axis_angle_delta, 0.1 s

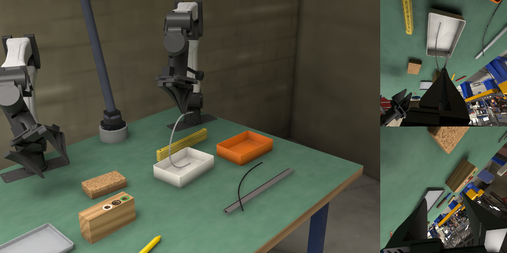R 297 -312 115, 71 11 -70, 37 78 50, 75. L 333 73 189, 28 -31 -91, 94 29 19, 2. Camera 1314 -604 649, -75 53 -40, 59 81 -2

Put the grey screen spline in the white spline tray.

left position: 0.5 0.5 -3.1; rotation: 0.85 0.41 -0.33 1.3; gripper: 0.0
